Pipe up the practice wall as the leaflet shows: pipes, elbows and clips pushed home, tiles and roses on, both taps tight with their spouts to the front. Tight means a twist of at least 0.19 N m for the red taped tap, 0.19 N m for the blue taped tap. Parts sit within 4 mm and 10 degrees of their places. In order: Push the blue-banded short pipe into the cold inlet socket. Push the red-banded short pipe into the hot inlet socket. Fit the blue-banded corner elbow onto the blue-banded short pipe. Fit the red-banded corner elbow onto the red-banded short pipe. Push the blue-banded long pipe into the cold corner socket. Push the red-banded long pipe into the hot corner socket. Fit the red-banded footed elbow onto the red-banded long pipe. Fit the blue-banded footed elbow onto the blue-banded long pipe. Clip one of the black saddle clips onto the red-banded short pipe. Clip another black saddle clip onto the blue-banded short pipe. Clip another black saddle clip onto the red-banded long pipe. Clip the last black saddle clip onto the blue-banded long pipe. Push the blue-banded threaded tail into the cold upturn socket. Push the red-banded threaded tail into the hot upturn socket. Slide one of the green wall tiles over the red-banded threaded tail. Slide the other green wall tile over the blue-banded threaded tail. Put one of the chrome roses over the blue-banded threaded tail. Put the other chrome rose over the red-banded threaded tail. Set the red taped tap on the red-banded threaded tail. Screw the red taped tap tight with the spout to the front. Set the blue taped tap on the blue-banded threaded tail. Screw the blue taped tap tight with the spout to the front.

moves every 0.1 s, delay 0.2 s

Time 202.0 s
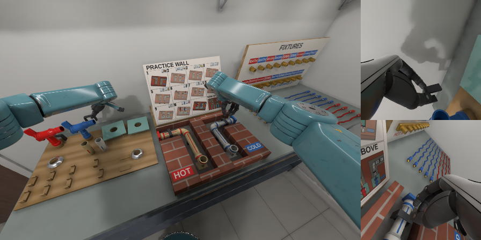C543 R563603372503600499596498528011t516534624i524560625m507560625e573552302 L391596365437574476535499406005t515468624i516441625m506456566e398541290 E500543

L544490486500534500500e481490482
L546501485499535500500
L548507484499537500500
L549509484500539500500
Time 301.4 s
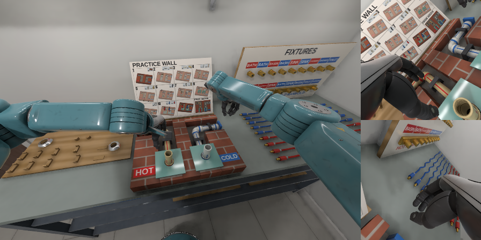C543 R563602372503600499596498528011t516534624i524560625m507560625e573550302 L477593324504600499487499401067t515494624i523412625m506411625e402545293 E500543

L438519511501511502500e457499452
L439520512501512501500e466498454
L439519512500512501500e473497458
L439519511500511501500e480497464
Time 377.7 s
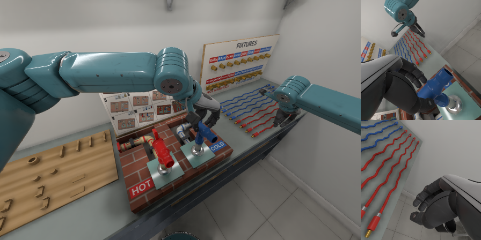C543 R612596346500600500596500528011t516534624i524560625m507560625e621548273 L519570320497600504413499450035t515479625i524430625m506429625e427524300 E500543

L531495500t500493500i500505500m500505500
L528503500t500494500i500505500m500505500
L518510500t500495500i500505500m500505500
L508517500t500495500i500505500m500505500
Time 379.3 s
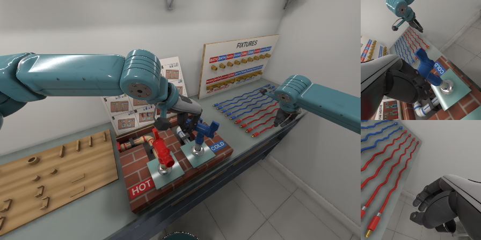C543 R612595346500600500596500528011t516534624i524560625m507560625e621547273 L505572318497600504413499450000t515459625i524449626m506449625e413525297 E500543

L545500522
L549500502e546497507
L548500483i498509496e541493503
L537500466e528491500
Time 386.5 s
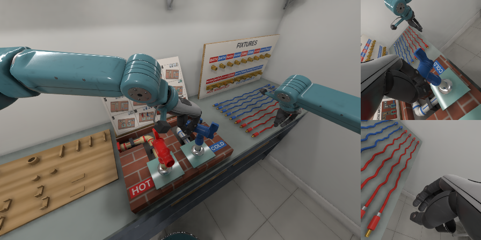C543 R612595346500600500596500528011t516534624i524560625m507560625e621547273 L505574318497600504413499450000t515454623i523450625m506450624e413521296 E500543

L545500522e548499511
L550500502e546497507
L548501484
L537500466
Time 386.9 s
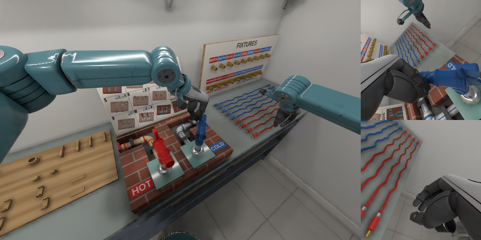C543 R612596346500600500596500528011t516534624i524560625m507560625e621548273 L516574334496600503413498450000t515454623i523450625m506450624e428523300 E500543

L524498458
L511489473
L501480494500498499500i498510496
L492481503499490499500e494484495
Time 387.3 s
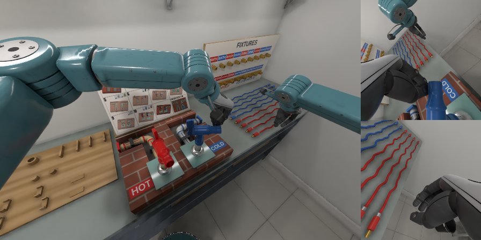C543 R612595346500600500596500528011t516534624i524560625m507560625e621547273 L532574322496600504413498450000t515454623i523450625m506450624e440520301 E500543

L484488502499482499500i498508496e491482494
L479494499499476498500t501496498i499500499m500499499e488484494
L476498498499473498500t500516502i501484502m500488501e488486494
L477500498499474498500t500527502i501476502m500477501e491487494
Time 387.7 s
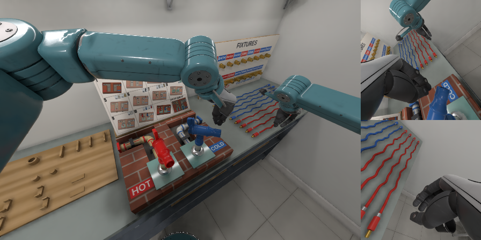C543 R612596346500600500596500528011t516534624i524560625m507560625e621547273 L530567321497600503421499439000t515454623i525451625m506450624e439515299 E500543

L480500497499478498500t500525502i500477500m500481501
L488500498499486499500t500518500i499485499m500484500
Li498493499
hold
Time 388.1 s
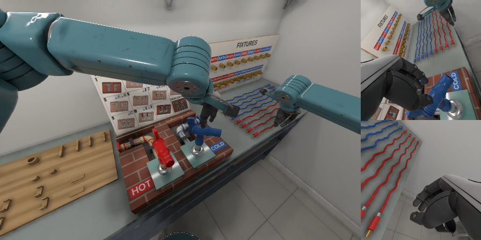C543 R612595346500600500596500528011t516534624i524560625m507560625e621547273 L520566320500600501448501414032t515476625i525429626m506430625e434509296 E500543

hold
L500510500499495501500
L500521500499490500500
L501524499500492500500
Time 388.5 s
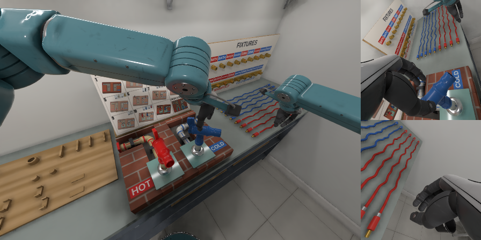C543 R612595346500600500596500528011t516534624i524560625m507560625e621547273 L519566320500600501452500412048t515485624i523422626m506422625e434509296 E500543

L501520500t500496500i500503500m500503500
L500512500t500494500i500505500m500505500
Lt500494500i500505500
Lt500495500i500505500m500505500
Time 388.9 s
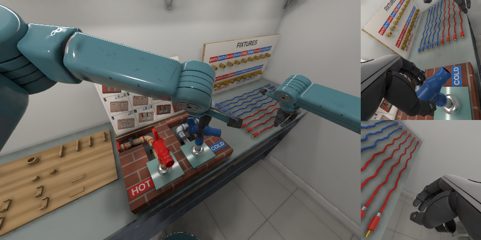C543 R612595346500600500596500528011t516534624i524560625m507560625e621547273 L519575320499600500462500408047t515484624i523423626m506423625e437512298 E500543

Lt500496500i500505500m500505500
Lt500496500i500505500m500505500
Lt500496500i500506500m500502500
Lt500494499i500503499m500503499
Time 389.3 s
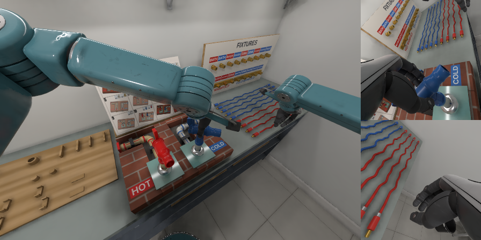C543 R612595346500600500596500528011t516534624i524560625m507560625e621547273 L519576320499600500461500408033t515477624i523429626m506429625e438513298 E500543

Lt501482495i499508497m500508497
Lt503471490i498514496m500513495
Lt503469488i498516495m499515494
Lt503469489i498517495m499516494
L500500500499501500500
L500500500499508500500
L500500499500516500500
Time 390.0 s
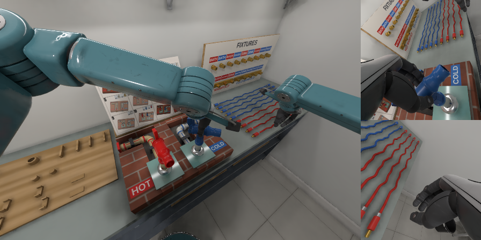C543 R612595346500600500596500528011t516534624i524560625m507560625e621547273 L519576320499600500461500408028t515474624i523431625m506431625e438513298 E500543

L499500499500520500500e485503500
L499500499500520500500
L500500500500520500500
L500500500500520500500
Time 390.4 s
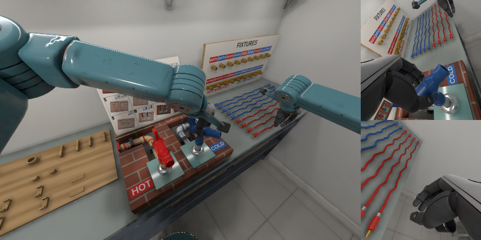C543 R612596346500600500596500528011t516534624i524560625m507560625e621547273 L519577319499600500444499417028t516474624i523431625m506431625e433514298 E500543

L499499499500520500500
L499499499500521500500
L500500499500521500500t499469488m500514495
L500500499499521500500
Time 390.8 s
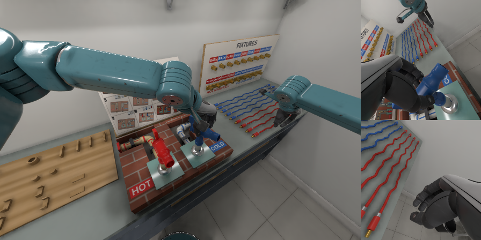C543 R612596346500600500596500528011t516534624i524560625m507560625e621548273 L519577319499600500423499436028t518475624i523431625m506432625e428518299 E500543

L500500498500520500500
L500500498500519499500
L500500498500512500500t495470489i499519495m500513495
L500499498500505500500
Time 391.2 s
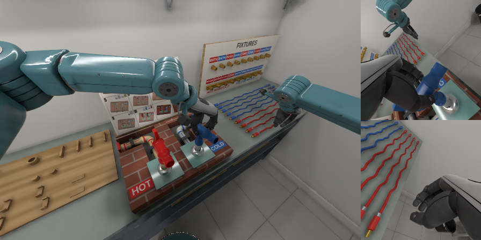C543 R612596346500600500596500528011t516534624i524560625m507560625e621548273 L519577319499600500408499462028t520474624i522430625m506433625e425522300 E500543

hold
Lt494469488
L500500498t497477492i500514496m500510496
Lt498492498i500505499m500503499
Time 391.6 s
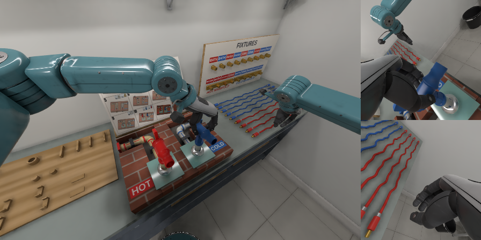C543 R612596346500600500596500528011t516534624i524560625m507560625e621547273 L519577319499600501404500471028t520474624i522430626m506433625e425525300 E500543

Lt500501500i500499500m500499500
Lt500501500i500499500m500499500
Lt500501500i500498500m500498500
Lt500502500i500498500m500498500
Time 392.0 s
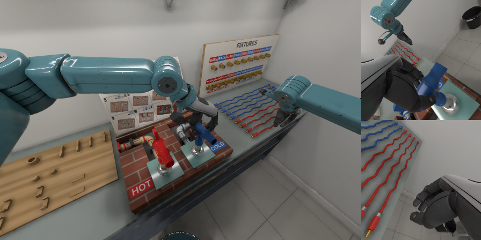C543 R612596346500600500596500528011t516534624i524560625m507560625e621547273 L519577319500600500404500471031t520476624i522429626m506432625e425525300 E500543

Lt499506500i500495500m500495500
Lt497509500i501491499m500491500
Lt496507500m501493500
Lt497503500i501498500
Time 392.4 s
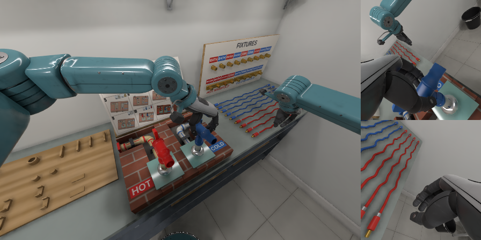C543 R612596346500600500596500528011t516534624i524560625m507560625e621548273 L519577319499600500404500472040t520480624i523424626m506427625e425525300 E500543

Li501502500
Lt499500500
hold
Lt499500500
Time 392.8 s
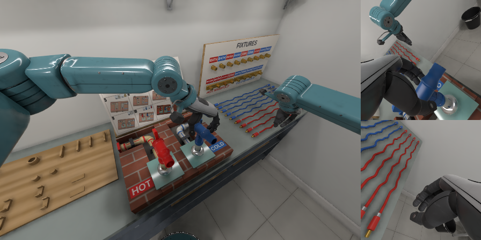C543 R612596346500600500596500528011t516534624i524560625m507560625e621548273 L519577319499600500404500472049t516485624i524421625m507422625e425525300 E500543

hold
L500498500
L500487500500498500500e501490498
L500474499500495500500e502481496
L500466494500494500500e499476493
L500463486500495500500t500503500i500497500m500497500
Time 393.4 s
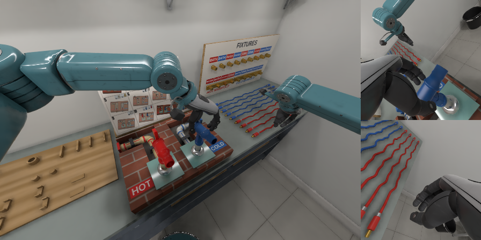C543 R612596346500600500596500528011t516534624i524560625m507560625e621547273 L519573319499600500405500470049t515485624i524421625m507422625e425523300 E500543

L500465476500497500500t500508500i500492500m500491500
L500469469t500513500i500487500m500486500
L500475472t500517500i500486500m500484500
L500482479t500516499i500485500m500483500
